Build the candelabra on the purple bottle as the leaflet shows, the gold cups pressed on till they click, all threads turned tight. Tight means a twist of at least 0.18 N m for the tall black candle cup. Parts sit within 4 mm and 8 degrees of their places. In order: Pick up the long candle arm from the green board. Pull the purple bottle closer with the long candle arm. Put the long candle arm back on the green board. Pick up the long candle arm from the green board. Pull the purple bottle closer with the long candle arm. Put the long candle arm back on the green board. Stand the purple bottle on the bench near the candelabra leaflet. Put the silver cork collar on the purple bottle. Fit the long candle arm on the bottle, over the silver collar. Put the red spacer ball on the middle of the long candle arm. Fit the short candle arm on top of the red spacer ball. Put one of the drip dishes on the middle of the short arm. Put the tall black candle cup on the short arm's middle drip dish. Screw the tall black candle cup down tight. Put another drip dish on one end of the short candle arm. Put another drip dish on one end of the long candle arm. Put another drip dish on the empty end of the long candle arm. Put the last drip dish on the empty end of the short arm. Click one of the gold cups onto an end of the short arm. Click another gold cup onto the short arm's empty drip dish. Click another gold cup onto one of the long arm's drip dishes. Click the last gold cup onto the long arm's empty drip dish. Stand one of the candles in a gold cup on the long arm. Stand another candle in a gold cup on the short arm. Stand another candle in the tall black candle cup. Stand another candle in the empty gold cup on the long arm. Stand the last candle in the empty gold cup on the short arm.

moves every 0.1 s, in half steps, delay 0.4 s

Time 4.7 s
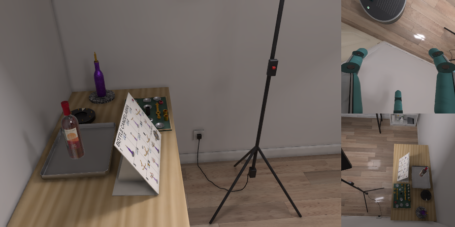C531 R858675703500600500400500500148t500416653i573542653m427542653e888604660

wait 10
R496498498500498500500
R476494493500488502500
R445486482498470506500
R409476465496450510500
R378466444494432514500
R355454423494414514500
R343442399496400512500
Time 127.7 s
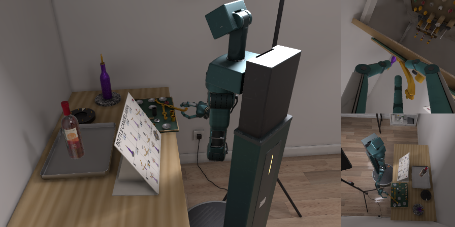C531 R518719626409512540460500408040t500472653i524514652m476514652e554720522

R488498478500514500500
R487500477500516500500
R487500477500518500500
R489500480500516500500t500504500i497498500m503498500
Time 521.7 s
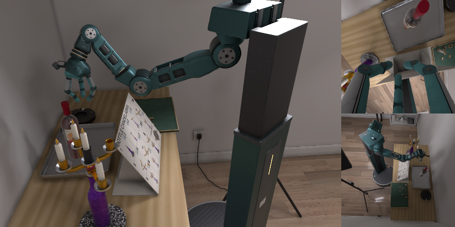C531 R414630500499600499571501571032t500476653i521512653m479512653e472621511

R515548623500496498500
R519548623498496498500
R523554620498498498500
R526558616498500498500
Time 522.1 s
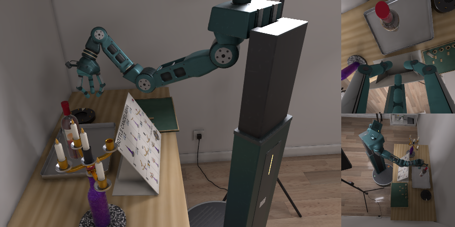C531 R416639526500600497570502572032t500476653i521512653m479512653e477626527

R536568605496502498500
R545578594496506498500
R555590575496510500500
R563596557496514500500
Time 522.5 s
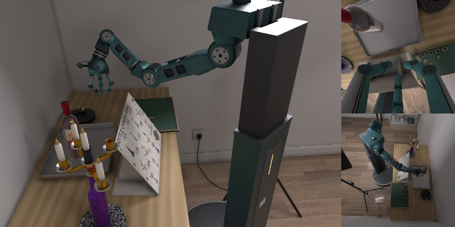C531 R420650552501600496568502573032t500476653i521512653m479512653e482626541

R567598536496516500500
R566592522496518500500
R557580511498516500500
R547564504498514500500
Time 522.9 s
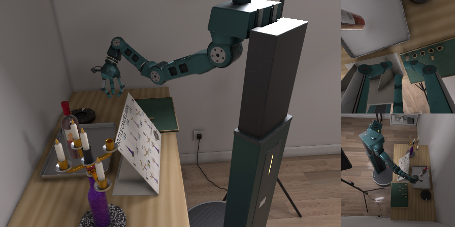C531 R429666571502600492571504571032t500476653i521512653m479512653e491630551

R532544501498510500500
R522528500498506500500
R510514499
R504506500500502500500
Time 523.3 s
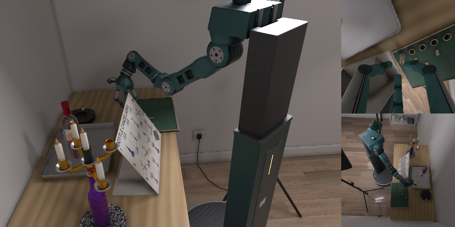C531 R442685577501599489579506561032t500476653i521512653m479512653e503644550

hold
R500498500
R500500500
R502512496
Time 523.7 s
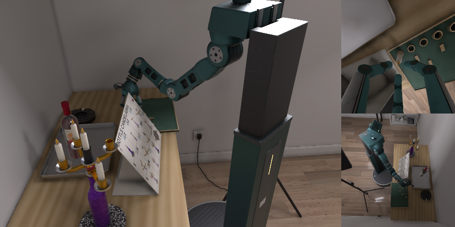C531 R447692577500599488582507557032t500476653i521512653m479512653e508649549

R501528494500500498500
R501546494
R502558498
R502562498
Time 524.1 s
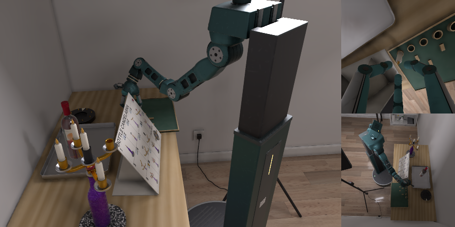C531 R447692577500599488582507557032t500476653i521512653m479512653e508649548

R502558500
R500546500
R500532502t500503500i497498500m503498500
R500516502t500502500i497498499m503498499
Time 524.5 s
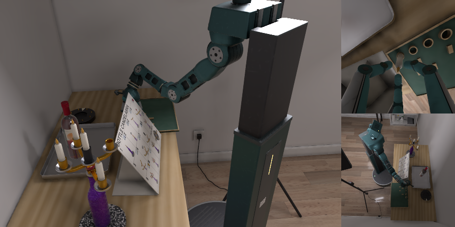C531 R448702576501599488582506557032t500476653i521512653m479512653e509651547

R500506504t500506498i492495497m508495497
R500500504t500501500i499499500m501499500
R498498504t500504499i495497498m505497498
R500500502t500500501i501501501m499501501
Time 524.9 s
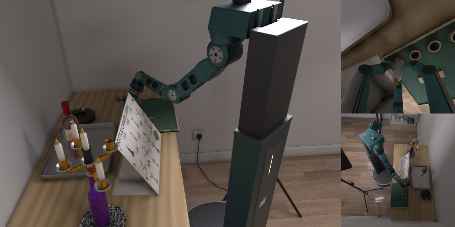C531 R448711576501599488582506557028t500478653i519511653m481511653e509651547

Rt500504501i497498501m502499501
Rm502499501
Rt500505500i496498500m503498500
R500500500t500503499i497499499m502499499
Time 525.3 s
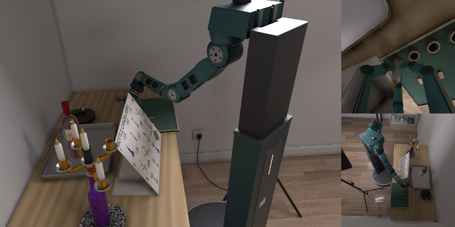C531 R448711577500599488582506557019t500481652i515508651m485508651e509651547

Rt500507496i492495495m508495495
Rt500511494i486492492m513492492
Rt500512494i485491491m515492492
hold
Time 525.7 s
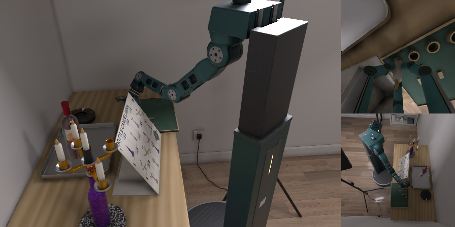C531 R448711577500599488582506557016t500484653i514508653m486508653e509651547

hold
hold
hold
R500492500e500492502
R500480500e500478502
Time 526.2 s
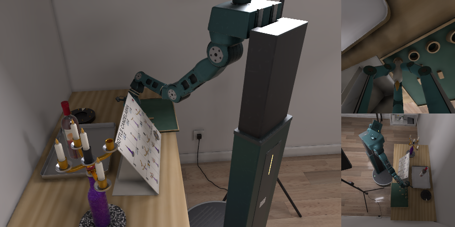C531 R448711577500599488582506557014t500485652i513507652m487508652e509651548

R500464500e500464502
R500452500e500456500
R500442500e500454500
R500446500e500454500
R500454500e500456500
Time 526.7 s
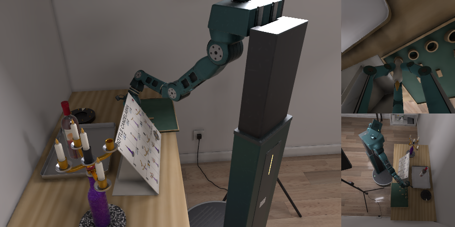C531 R448708577500599488582506557014t500485652i513507652m487508652e509649548

R502458500e500456500
R500456500e500456500
R500456500e500456500
R500456500e500456502
